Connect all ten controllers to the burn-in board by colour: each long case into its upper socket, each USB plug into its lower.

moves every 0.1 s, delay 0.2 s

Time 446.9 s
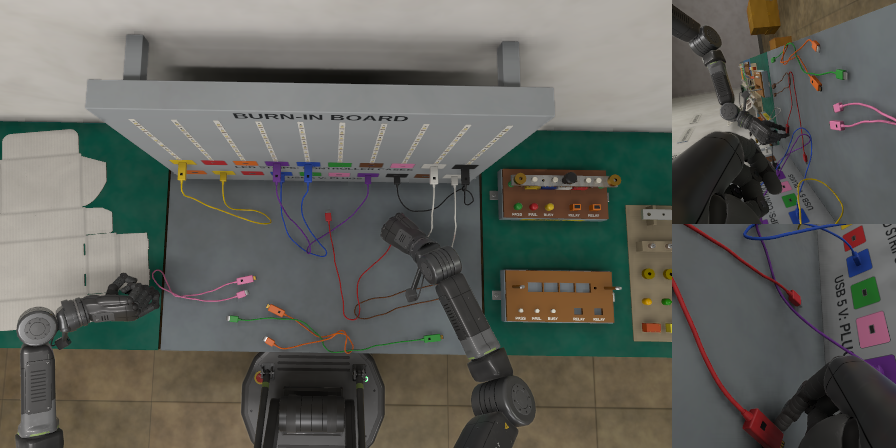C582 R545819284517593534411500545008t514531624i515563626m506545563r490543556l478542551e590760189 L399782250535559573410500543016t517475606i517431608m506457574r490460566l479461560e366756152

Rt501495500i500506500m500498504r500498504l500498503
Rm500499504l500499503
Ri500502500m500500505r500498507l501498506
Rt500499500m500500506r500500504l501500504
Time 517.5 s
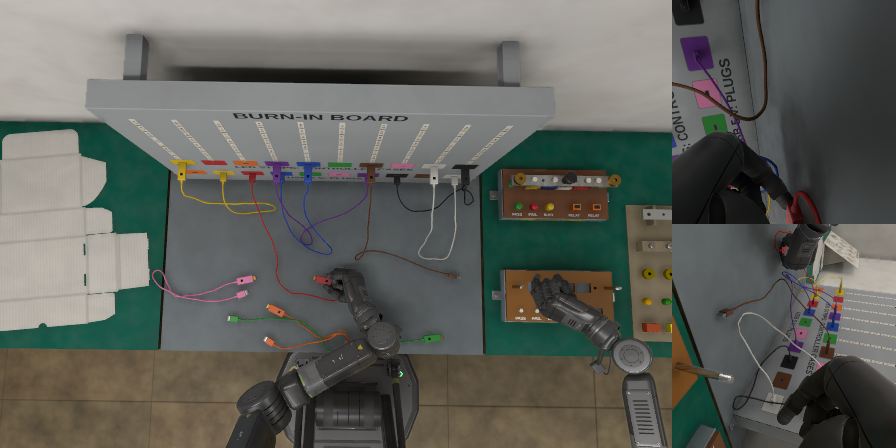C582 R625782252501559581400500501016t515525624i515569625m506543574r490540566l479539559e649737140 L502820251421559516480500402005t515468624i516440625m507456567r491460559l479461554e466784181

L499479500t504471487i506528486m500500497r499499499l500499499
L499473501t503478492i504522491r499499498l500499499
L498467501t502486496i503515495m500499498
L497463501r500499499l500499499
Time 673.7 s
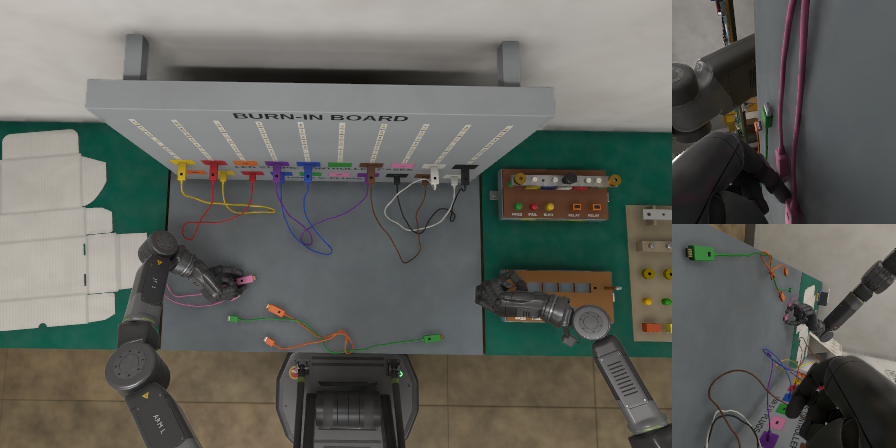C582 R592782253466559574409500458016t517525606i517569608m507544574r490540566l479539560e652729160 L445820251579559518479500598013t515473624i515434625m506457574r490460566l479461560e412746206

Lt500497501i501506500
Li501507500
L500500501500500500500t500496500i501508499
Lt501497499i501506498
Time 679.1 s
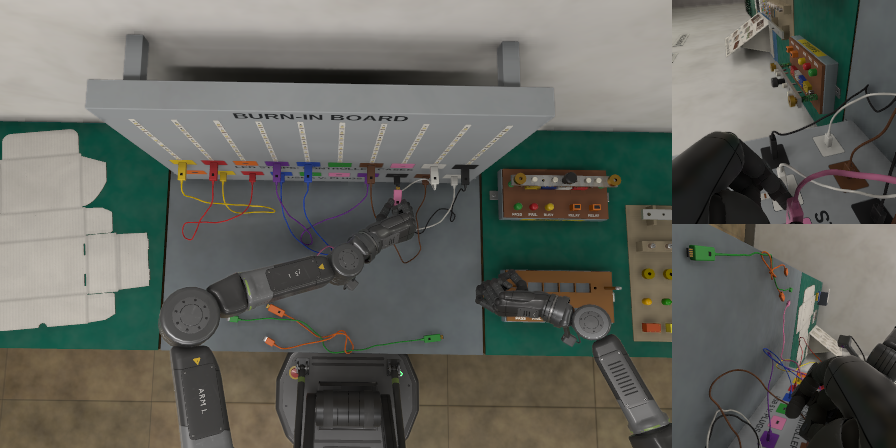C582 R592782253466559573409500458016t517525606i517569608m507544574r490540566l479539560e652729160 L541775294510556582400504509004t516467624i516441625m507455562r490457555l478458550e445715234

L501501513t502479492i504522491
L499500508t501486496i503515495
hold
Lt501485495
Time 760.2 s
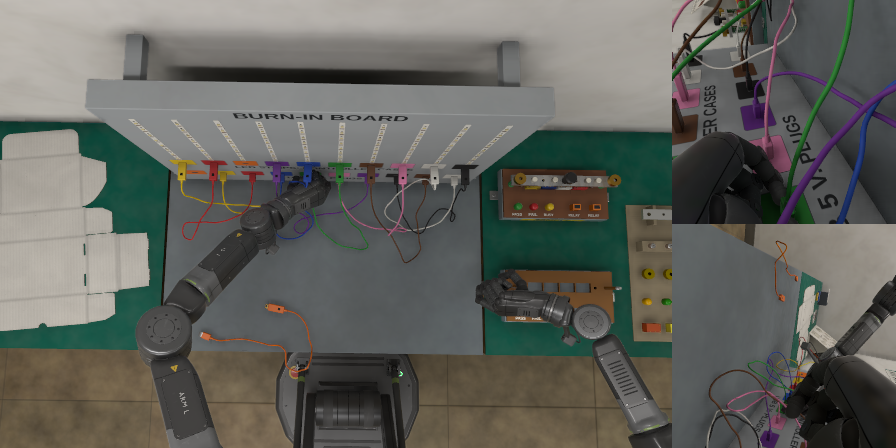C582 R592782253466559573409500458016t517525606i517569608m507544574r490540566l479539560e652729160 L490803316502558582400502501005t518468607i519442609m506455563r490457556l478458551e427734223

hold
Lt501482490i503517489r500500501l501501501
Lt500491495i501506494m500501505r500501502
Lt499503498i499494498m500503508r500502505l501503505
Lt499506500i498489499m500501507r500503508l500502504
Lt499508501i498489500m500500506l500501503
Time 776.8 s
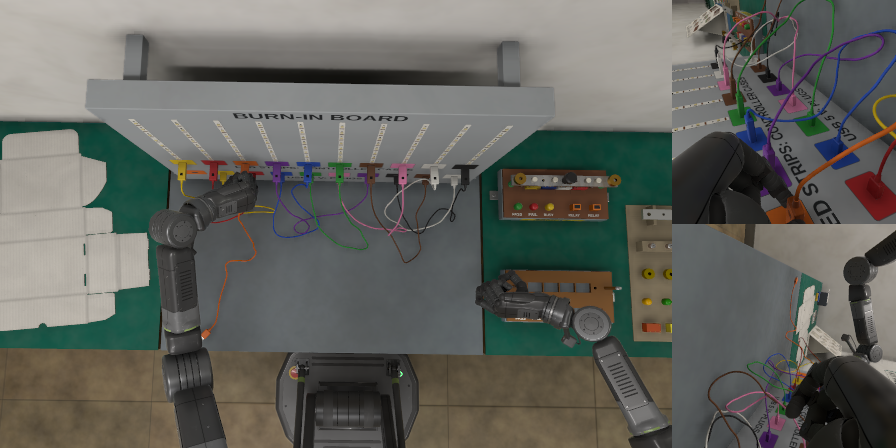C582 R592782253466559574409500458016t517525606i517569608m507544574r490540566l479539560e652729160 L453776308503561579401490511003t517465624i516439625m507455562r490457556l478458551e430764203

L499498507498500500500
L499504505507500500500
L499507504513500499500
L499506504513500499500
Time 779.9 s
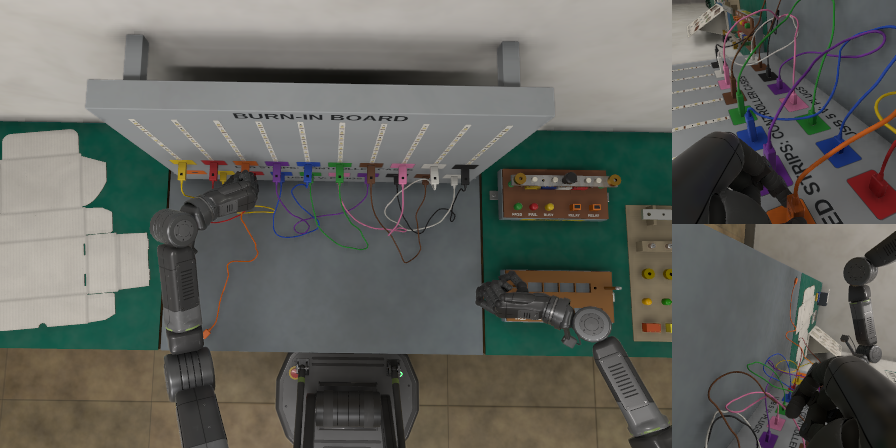C582 R592782252466559574409500458016t517525606i517569608m507544574r490540566l479539560e652729161 L454776309503558581401490511003t519464624i517439625m507455562r490457556l478458551e431764203

L498497511488499500500
L498496511487499500500
L498499509496499500500
L498503508507500500500
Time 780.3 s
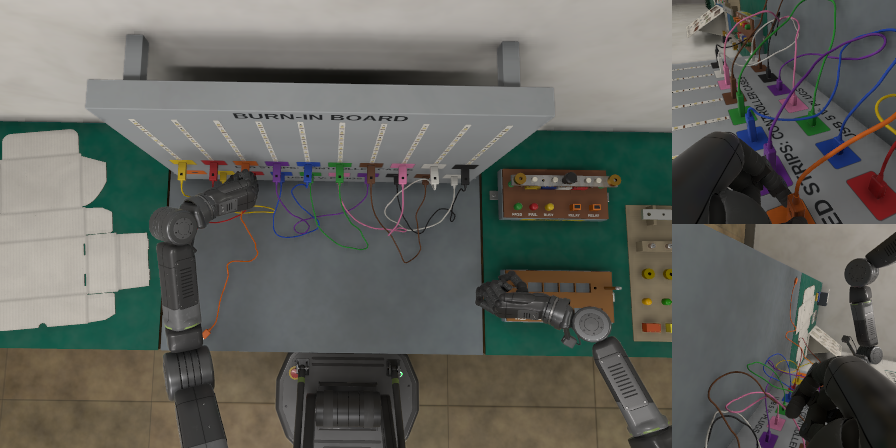C582 R592782252466559574409500458016t517525606i517569608m507544574r490540566l479539560e652729161 L454776309503564577401490512002t520464623i517439625m507455562r490457556l478458551e431763205

L498506507514500499500
L498507507514500499500
L498504509504499499500
L498501510495499500500
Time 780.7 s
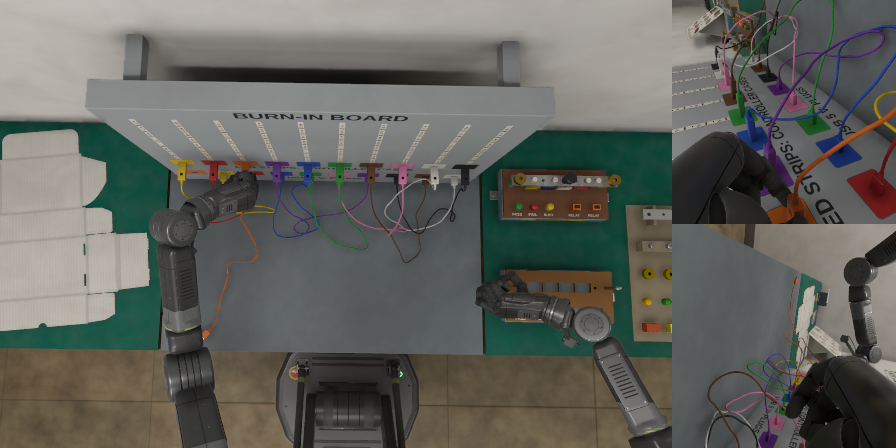C582 R592782252466558574409500458016t517525606i517569608m507544574r490540566l479539560e652729161 L454776309504558581401490511003t519464623i517439625m507455562r490457556l478458551e430764204

L498499510493499500500
L498500510
hold
L498501509501499500500
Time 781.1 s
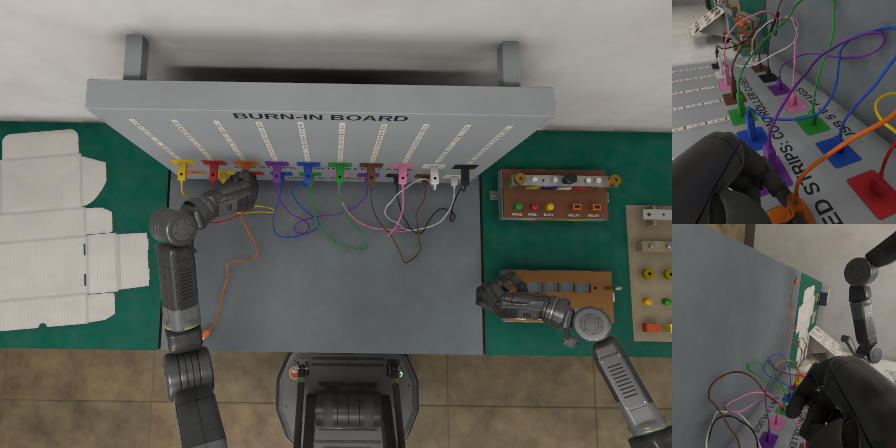C582 R592782253466559574409500458016t517525606i517569608m507544574r490540566l479539560e652729161 L453776309503561579401490512002t520464623i517439625m507455562r490457556l478458551e430763204

hold
hold
L499501502501497496500
L499500497501495493500
L499500498500496493500
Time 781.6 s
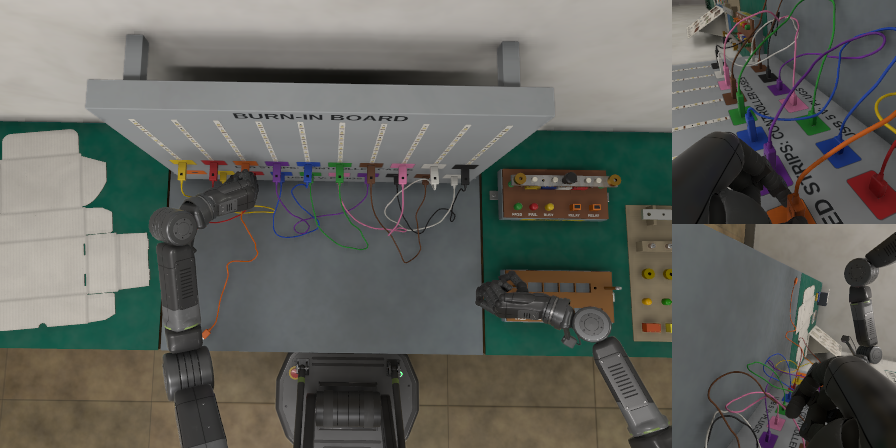C582 R592782252466559574409500458016t517525606i517569608m507544574r490540566l479539560e652729161 L453776309503561579401490512002t520464623i517439625m507455562r490457556l478458551e430763204

L499500500
hold
hold
hold
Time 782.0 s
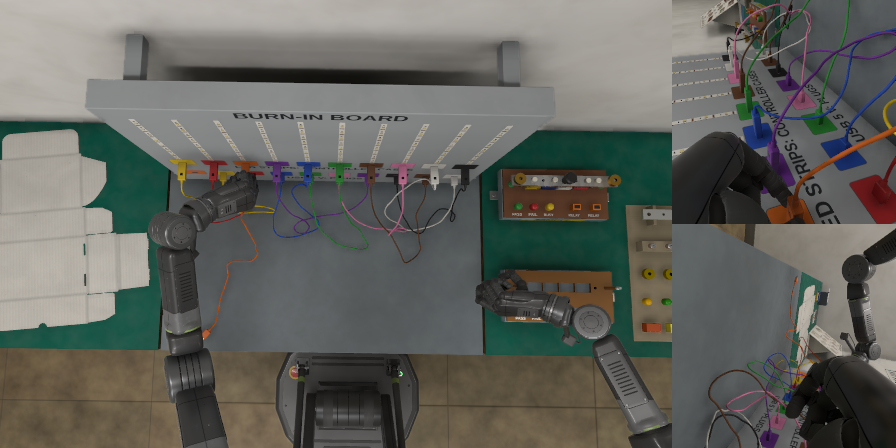C582 R592782253466559574409500458016t517525606i517569608m507544574r490540566l479539560e652729161 L453776308504561579400497507003t517465624i516439625m507455562r490457556l478458551e430765202

hold
Lt502476490i503525489
Lt501492497i501509497
Lt500501500i499500500
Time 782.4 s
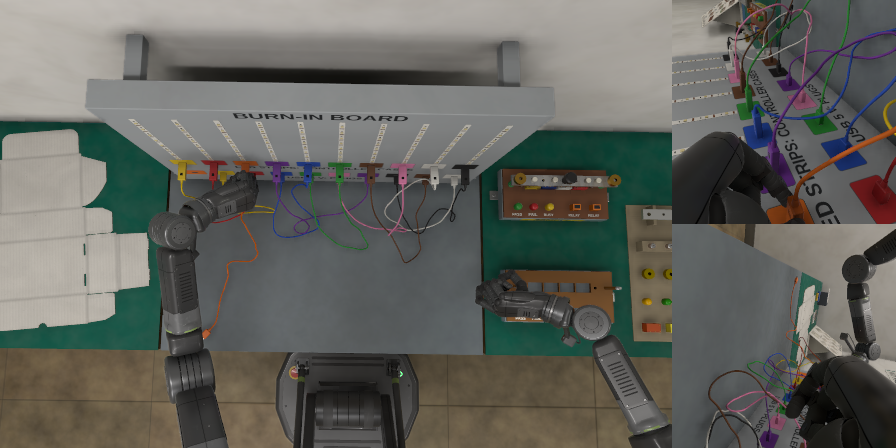C582 R592782253466559574409500458016t517525606i517569608m507544574r490540566l479539560e652729160 L453776308504561579400497507003t518465624i518438626m507455562r490457556l478458551e431765202

L499501499500500500500t498501500i497499500
Lt499501500i499499500
Lt500502500i499498500
Lt499507500i498495499m500501502r500501501l500501501
Lt498508500i498493499m500501506r500501502
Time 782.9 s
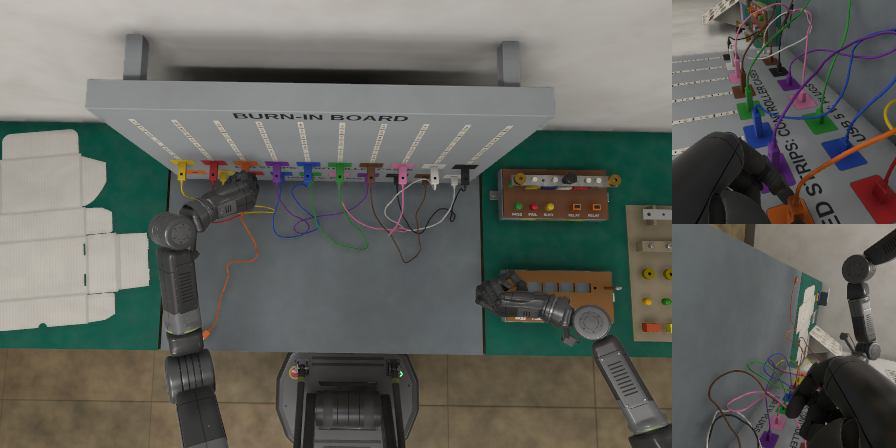C582 R592782253466559574409500458016t517525606i517569608m507544574r490540566l479539560e652729160 L453776308504560580400497507007t517467624i517436626m507455562r490457556l478458551e431766201

Li499496500r500502506l501502505
Li500499500m500500506r500501504l501501503
L499498498i500501500m499500506r500501506l501501506
L499492490m499500505r500501505
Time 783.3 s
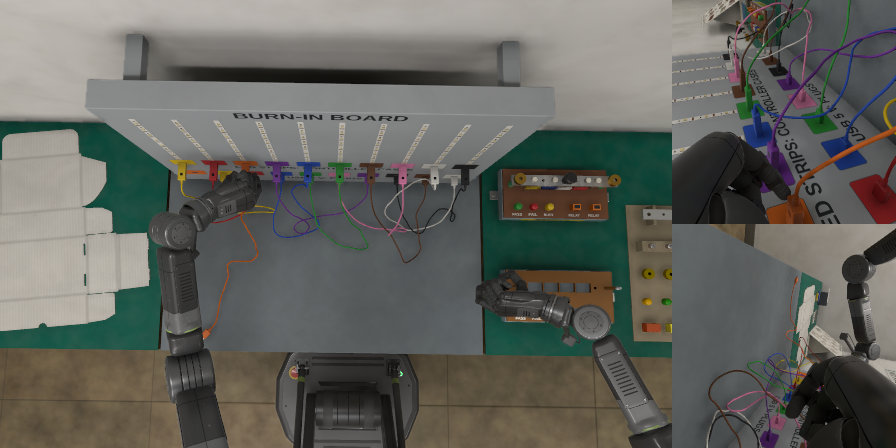C582 R592782253466559573409500458016t517525606i517569608m507544574r490540566l479539560e652729160 L453776309504560580400497507016t516474624i515430625m507456567r490458558l478459553e431766201

L498487480m500500502l500501504
L493483468m500500502
L487484461r500500501e485511472
L477490455500499500500e482512465
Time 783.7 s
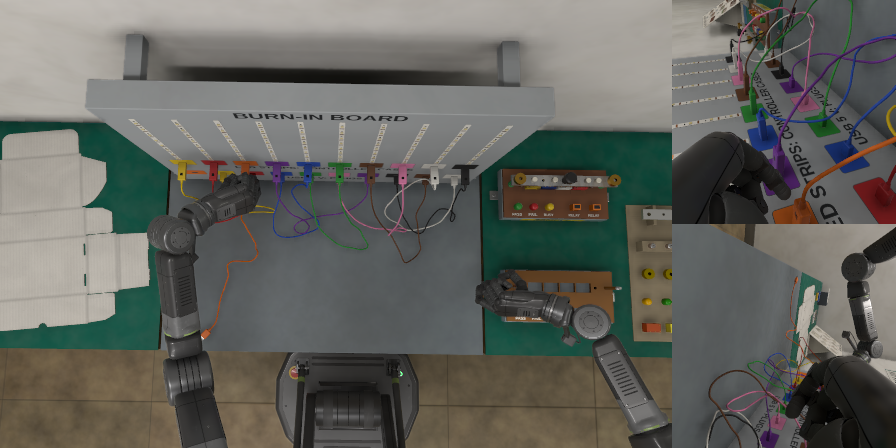C582 R592782253466559573409500458016t517525606i517569608m507544574r490540566l479539560e652729160 L453774305504560580400497507017t516475624i515430625m506456573r490460565l479461559e429767199

L468498453500499499500e480511459
L460504453500499499500e478508455
L458508456500499499500
L456511457
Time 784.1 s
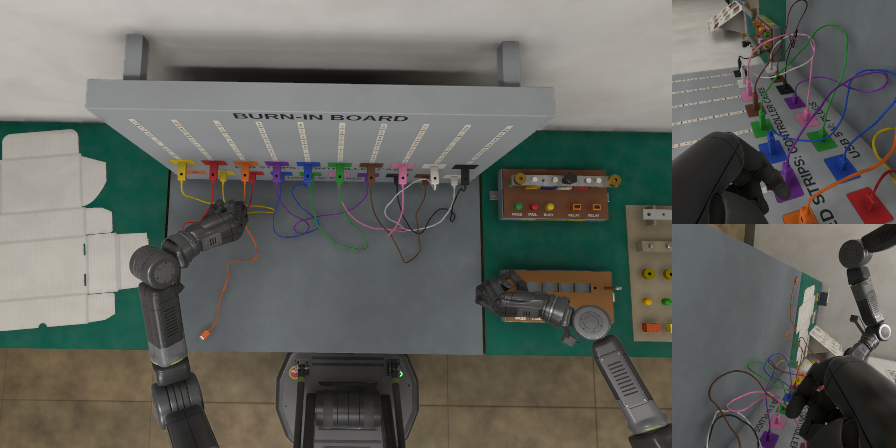C582 R592782253466559573409500458016t517525606i517569608m507544574r490540566l479539560e652729160 L446770289503560580400497506017t516475624i515430625m506457574r490460566l478461560e422771186

L456512457500498499500
L456511457501498499500
L458511458
L458511458500499500500e497500463
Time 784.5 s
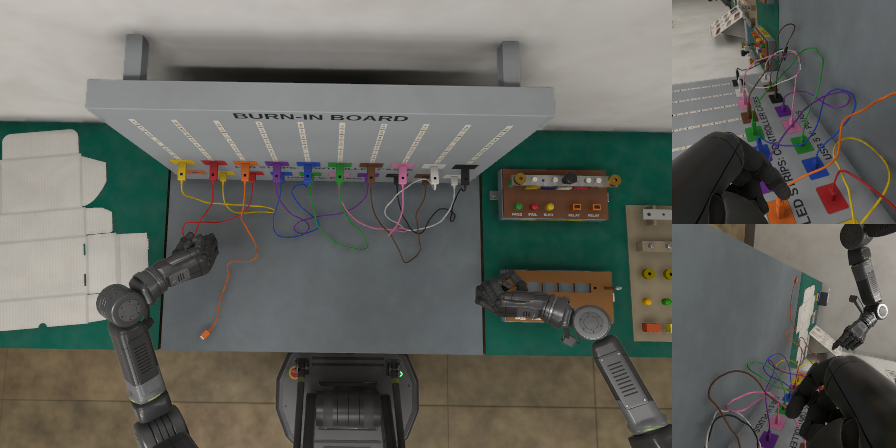C582 R592782253466559574409500458016t517525606i517569608m507544574r490540566l479539560e652729160 L429774271503560580400499504017t516475624i515430625m506457574r490460566l478461560e415773168

L457512458500498500500
L458511459500498499500
L461511462
L467509468
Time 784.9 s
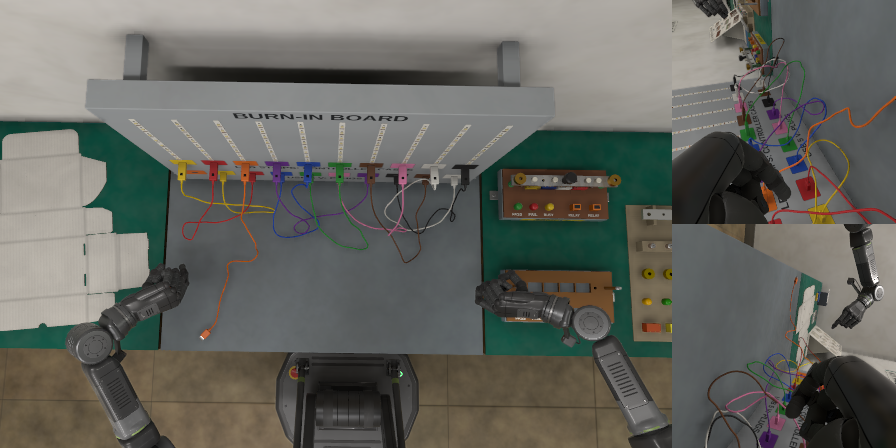C582 R592782253466559574409500458016t517525606i517569608m507544574r490540566l479539560e652729160 L413778254501559581400499502017t516475624i515430625m506457574r490460566l478461560e414773153

L474507475
L485504486500499500500
hold
hold
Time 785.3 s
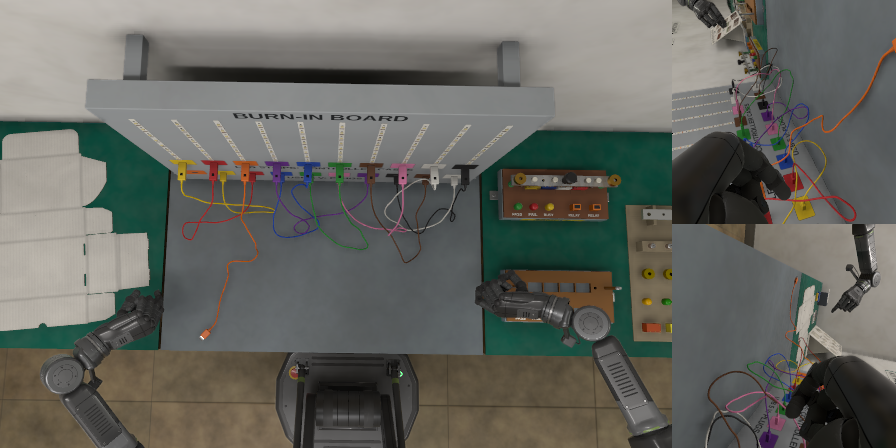C582 R592782253466559574409500458016t517525606i517569608m507544574r490540566l479539560e652729160 L400781241501558581400500502017t516475624i515430625m506457574r490460566l478461560e413771143

hold
hold
hold
L500500502
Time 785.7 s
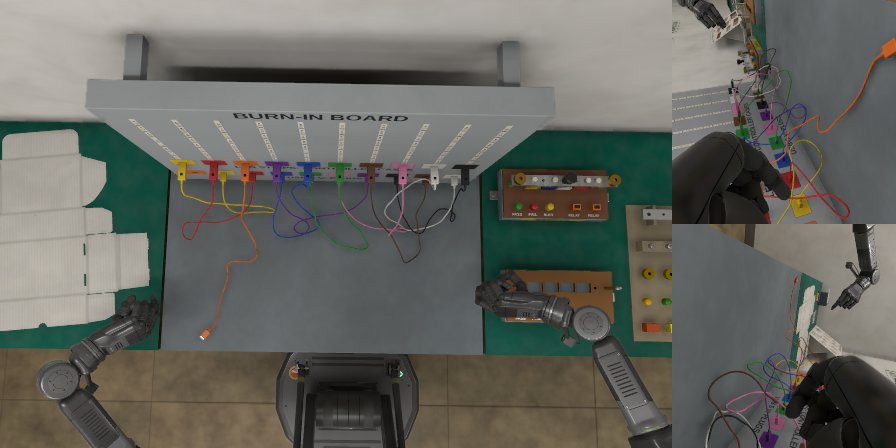C582 R592782253466559574409500458016t517525606i517569608m507544574r490540566l479539560e652729160 L398782239501558581400500501017t516475624i515430625m506457574r490460566l478461560e413771142

hold
hold
hold
L500500501 B501500500
B510498500
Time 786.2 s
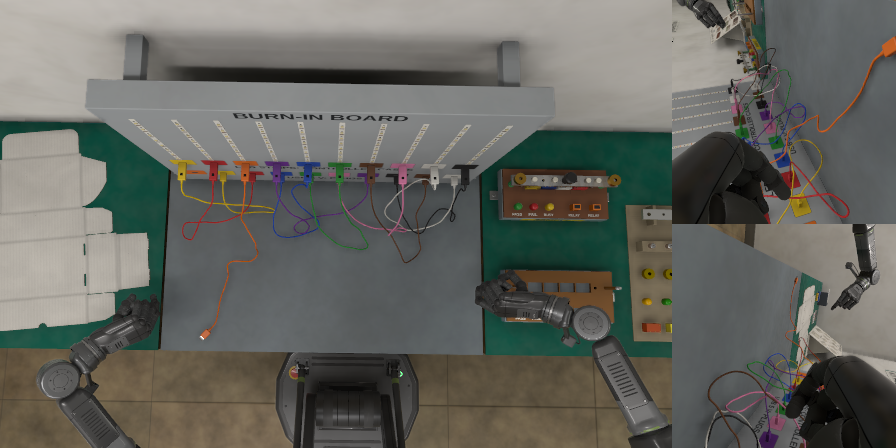C582 R592782253466559574409500458016t517525606i517569608m507544574r490540566l479539560e652729160 L398782240501558581400500501017t516475624i515430625m506457574r490460566l478461560e413771143

B525495500
L501501505499500500500 B538492499
B544491499
B540491499
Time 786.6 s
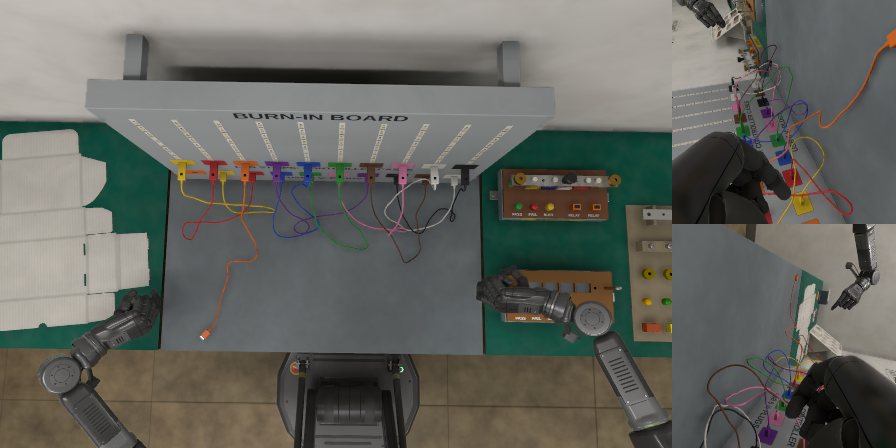C582 R594781260467558574409501458016t517525606i517569608m507544574r490540566l479539560e654730170 L400782247501558581400500501017t516475624i515430625m506457574r490460566l478461560e414771152

B527494500
hold
hold
hold
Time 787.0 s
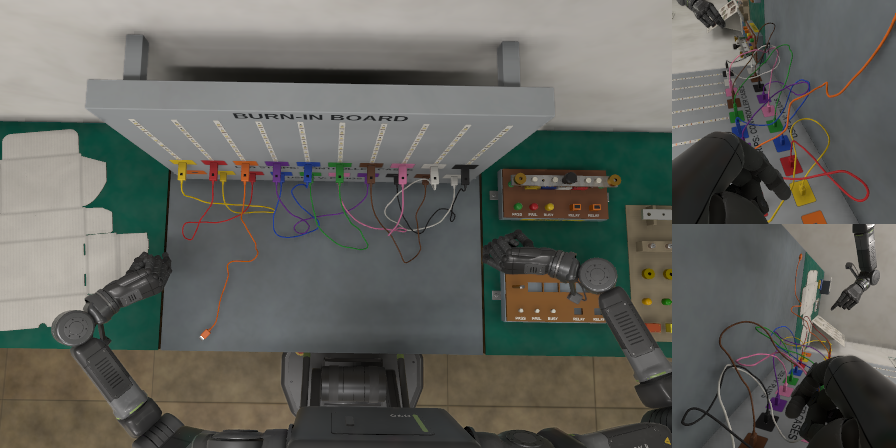C582 R597783276466559573409500458016t517525606i517569608m507544574r490540566l479539560e657729180 L404783264501560580400500501017t516475624i515430625m506457574r490460566l478461560e417771163

hold
hold
hold
L501500503
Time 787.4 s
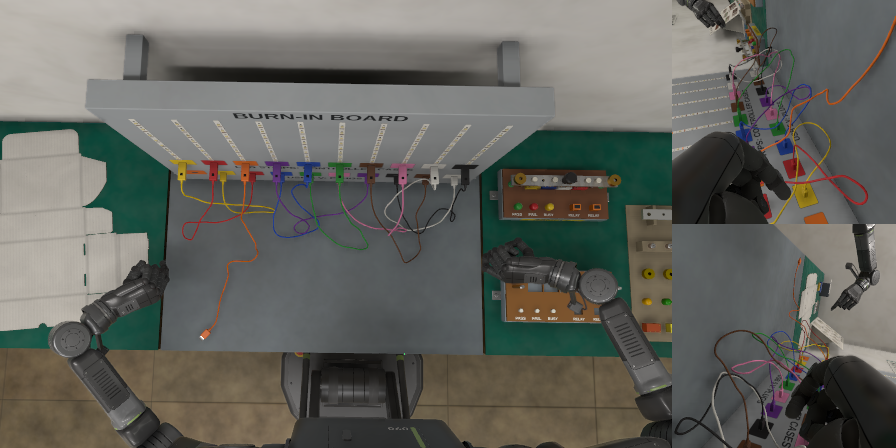C582 R596781271466558574409501458016t517525606i517569608m507544574r490540566l479539560e657729180 L402782259501558581400500501017t516475624i515430625m506457574r490460566l478461560e417771163

hold
hold
hold
hold
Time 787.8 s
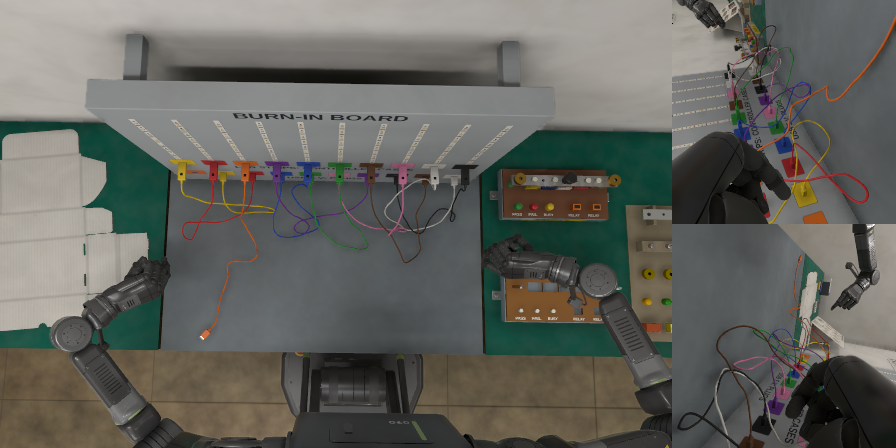C582 R597782273466559574409500458016t517525606i517569608m507544574r490540566l479539560e657729180 L403782260501559581400500501017t516475624i515430625m506457574r490460566l478461560e417771163

Lt499500501i499500501
Lt499506502i499492502
Lt499519502i499480501
Lt500528500i500471498
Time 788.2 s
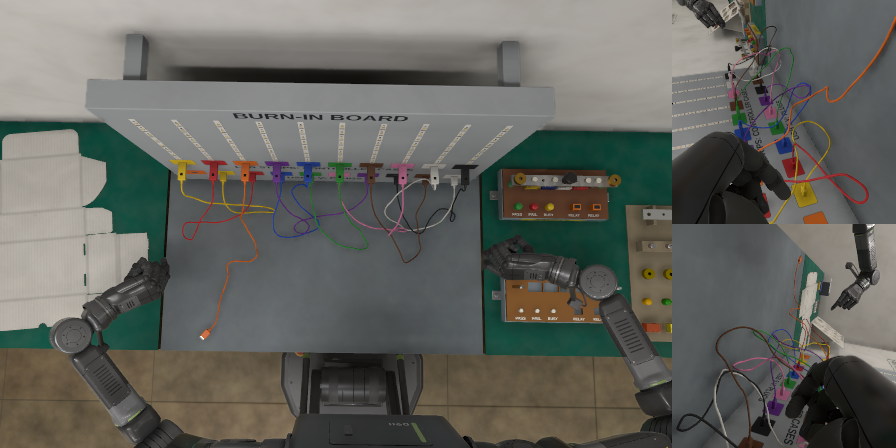C582 R597782273466559574409500458016t517525606i517569608m507544574r490540566l479539560e657729180 L403782260501559581400500501018t515476624i515430626m506457574r490460566l478461560e417771163

Lt501528498i501476498
Lt501519497i501484497
hold
hold
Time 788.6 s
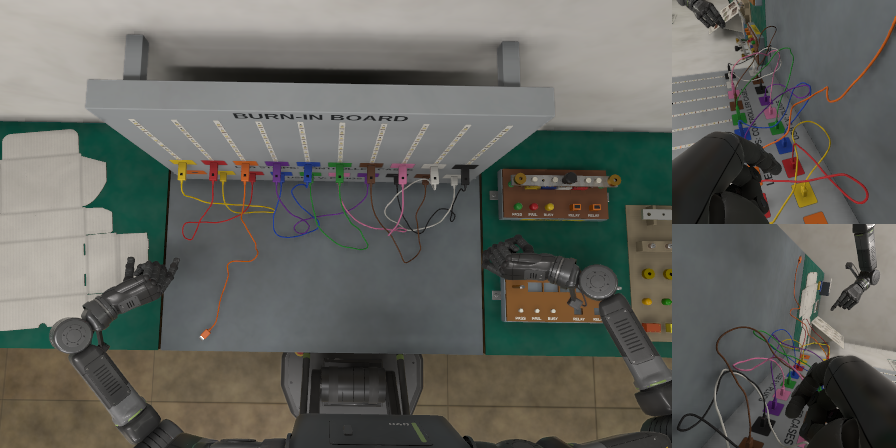C582 R597782273466559574409500458016t517525606i517569608m507544574r490540566l479539560e657729180 L403782260501559581400500501064t515506625i515399625m506456574r490460566l478461560e417771163

hold
Lt500501500
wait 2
L506495505498495502500t500497501i500508502
L512490510496491504500t500491502i500513502
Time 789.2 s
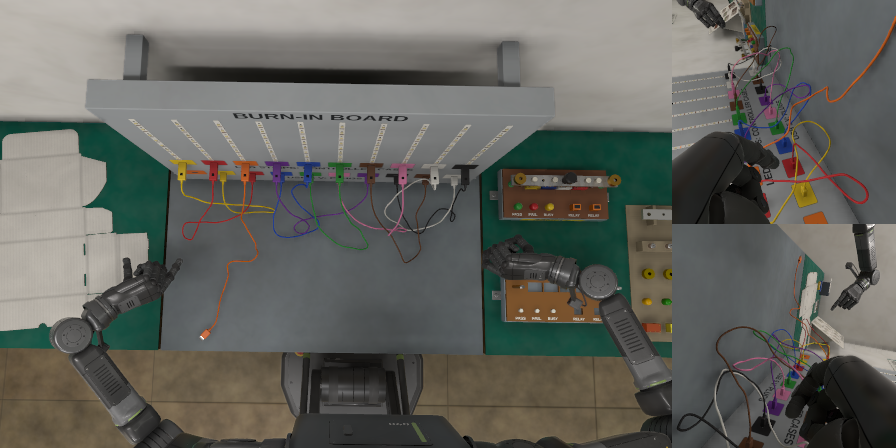C582 R597782273466559574409500458016t517525606i517569608m507544574r490540566l479539560e657729180 L403782260501559581400500501072t515512623i515395624m506456574r490460566l478461560e417771163

L518487512493486505500t500487501i500516497
L519487511492484506500t500488500i500512493
L521489505492482506500t500491497i500510486
L521492499492482506500t500492492i501511486
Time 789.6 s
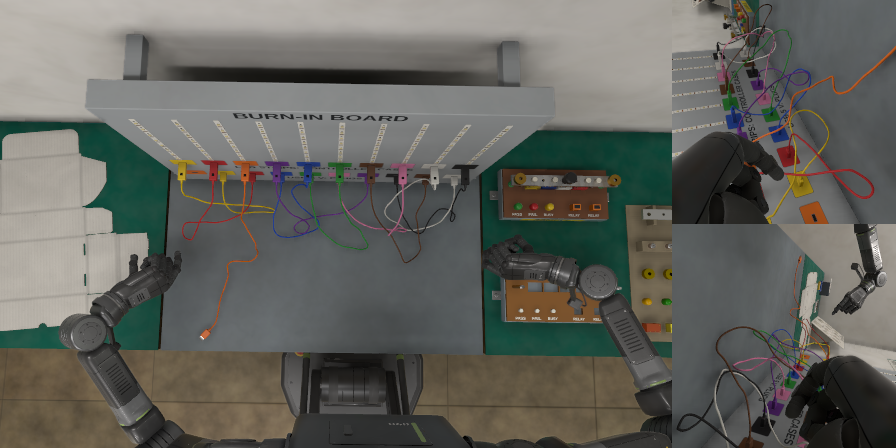C582 R597782273466559574409500458016t517525606i517569608m507544574r490540566l479539560e657729180 L407779263487564576401495488052t516501625i515412624m506456574r490460566l478461560e418771162

L517498491492481504500t500488484i501510490
L513502487492481503500t500490485i501510496e510506492
L509505484491481503500t501489490i501506499e512507493
L507506484491481502500t501490496i501504500
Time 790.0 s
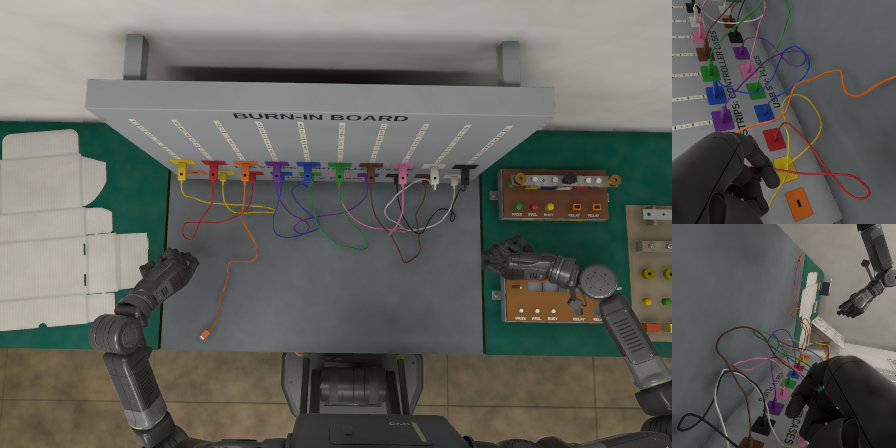C582 R597782273466559574409500458016t517525606i517569608m507544574r490540566l479539560e657729180 L413777262464570562408485464031t516487613i516425608m506456574r490460566l478461560e419772160

L505506484492481502500t500497499i501504498m500500499r500500499l501500499
L505507485492481501500t500501500i500501500m500500501r500500501l501500500
L504507485493480501500t500499500m500500501r500500501
L503507485494480500500
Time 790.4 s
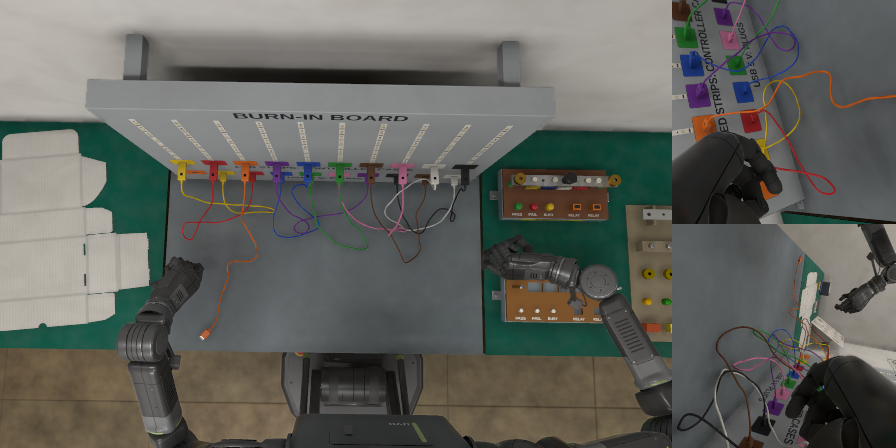C582 R597782273466559574409500458016t517525606i517569608m507544574r490540566l479539560e657729180 L416779254449574543420477444019t517478607i518432607m506456574r490460566l479461559e424774158

L503507484495480500500t500497499i500502499m500500499r500500499
L503507484495480499500t500492498i501508497m500500497r500500497l500499498e518510501
L504508484496479499500t500499500i500499500m500500499r500500499l500499500
L504507485497479499500i499497501m500500501r500500501l500500501
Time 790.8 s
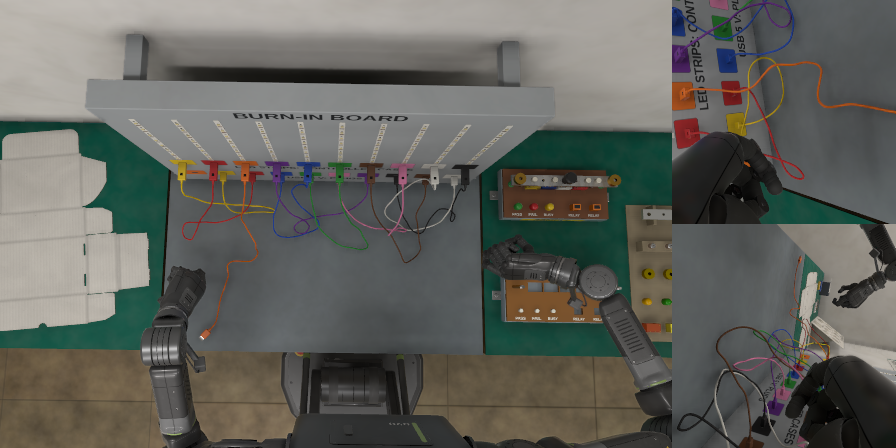C582 R597782273466559574409500458016t517525606i517569608m507544574r490540566l479539560e657729180 L417782247440577522438472427017t517476606i517432607m506456574r490460566l479461559e428777157

L504507485499479500500
L503507485500479500500
L503508484501479501500
L503507484501479501500
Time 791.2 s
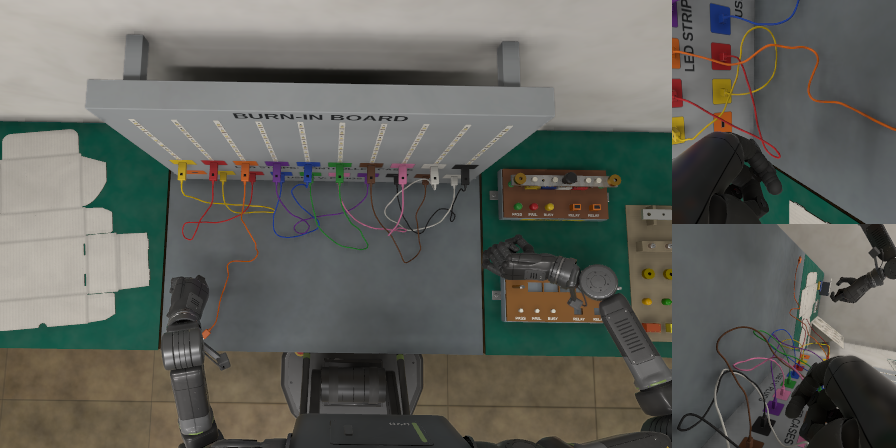C582 R597782273466559574409500458016t517525606i517569608m507544574r490540566l479539560e657729180 L418785240437578502461470413017t517475606i517431607m506457574r490460566l479461560e436781157

L503507484502480502500
L503507486503480503500e513500487
L502509486503480504500e506497485
L502509486504480505500e500495484
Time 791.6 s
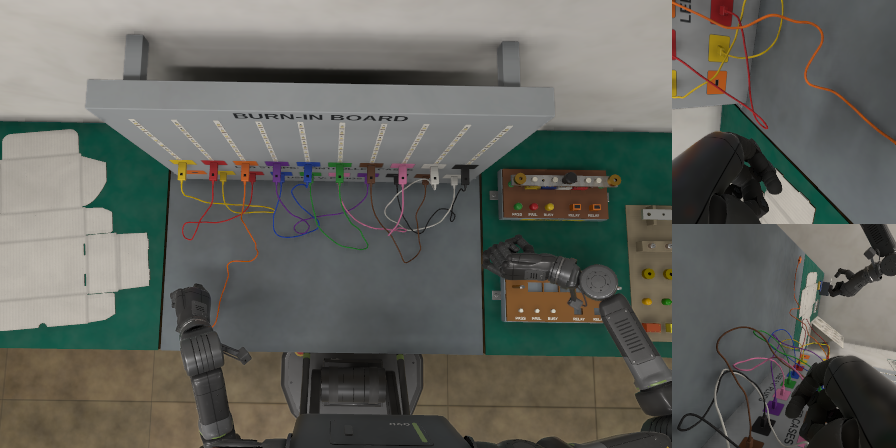C582 R597782273466559574409500458016t517525606i517569608m507544574r490540566l479539560e657729180 L420788233438577486487472405017t517475606i517431607m506456574r490460566l479461560e446783154

L502510485504480505500e503496485
L503510485505481506500e501496486
L503512486504481507500e502497489
L502514487504481508500e499497493
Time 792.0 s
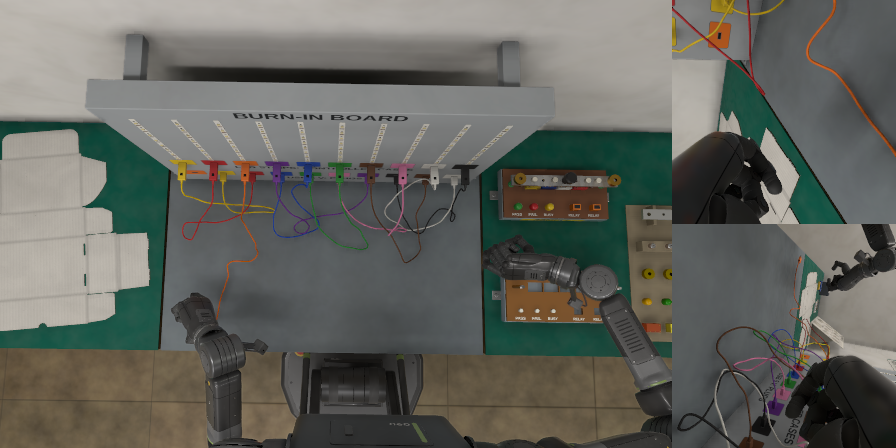C582 R597782273466559574409500458016t517525606i517569608m507544574r490540566l479539560e657729180 L421792225438574472518479404017t517475606i517431607m506456574r490460566l479461560e448781146

L502516489503481509500e506500497
L501518490503481509500e514503499
L502520492503481509500
L501521493502482510500
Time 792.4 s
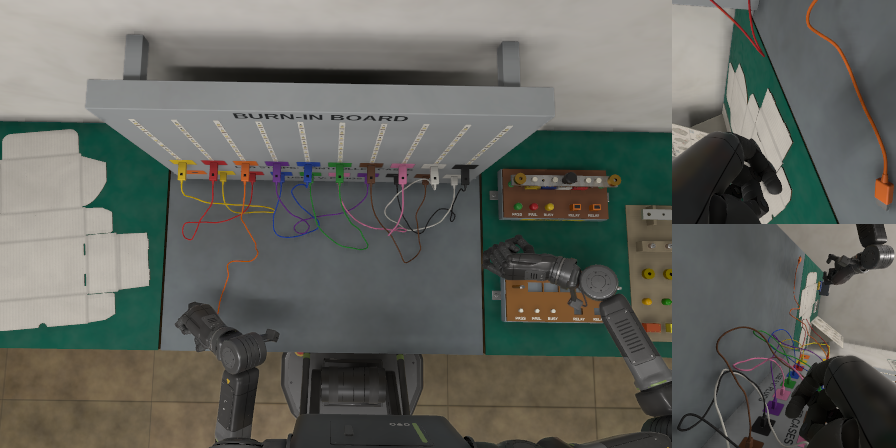C582 R597782273466559574409500458016t517525606i517569608m507544574r490540566l479539560e657729180 L423797220439569461541486410017t517475606i517431607m506456574r490460566l479461560e448781144

L500523496501483510500
L500525497501484509500
L499525499501487507500
L499524500500491505500
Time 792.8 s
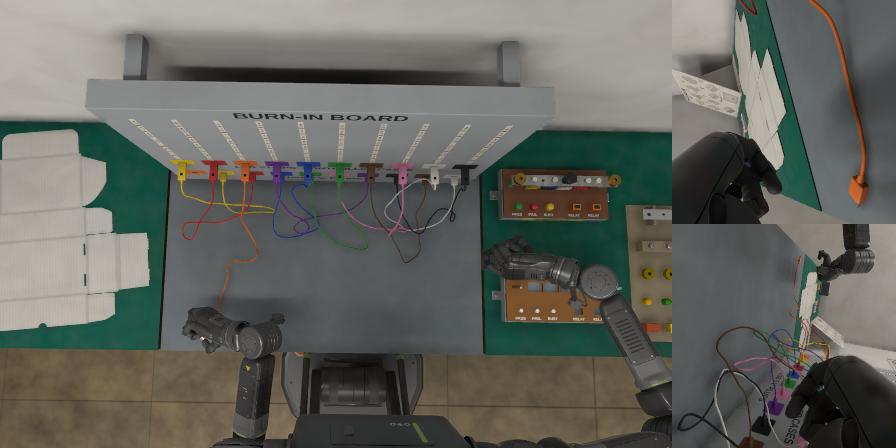C582 R597782273466559574409500458016t517525606i517569608m507544574r490540566l479539560e657729180 L423805217441562448563496423017t517475606i517431607m506456574r490460566l479461560e457783146

L499523501
L499520501
L499512500
L499505500
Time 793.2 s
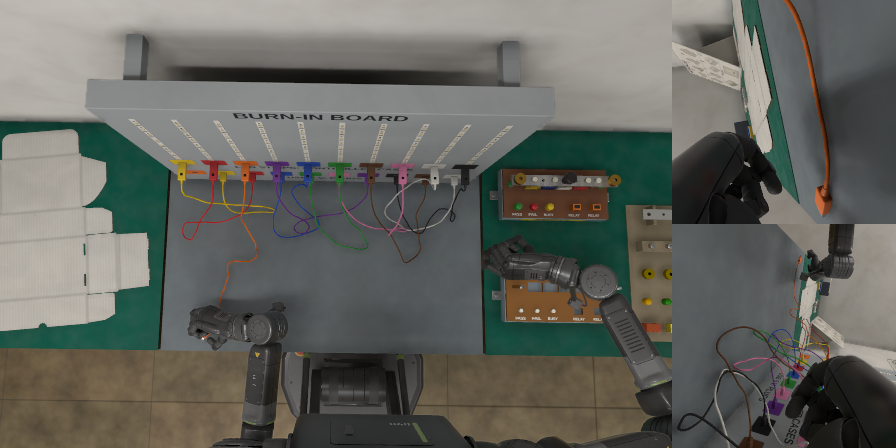C582 R597782273466559574409500458016t517525606i517569608m507544574r490540566l479539560e657729180 L423814216443559442571500430017t517475606i517431607m506456574r490460566l479461560e461785149

hold
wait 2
L494495496t500501500i500499500
L489491490
L483492484500499500500
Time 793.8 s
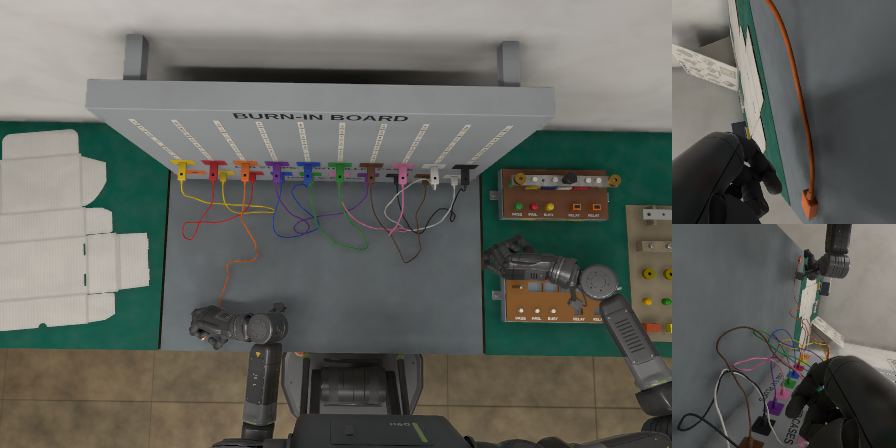C582 R597782273466559574409500458016t517525606i517569608m507544574r490540566l479539560e657729180 L423817216443559442571500430017t517475606i517431607m506456574r490460566l479461560e462784149

L481498483e487492483
L483504485e487493485
L488508490e485494490
L494507496e490497495
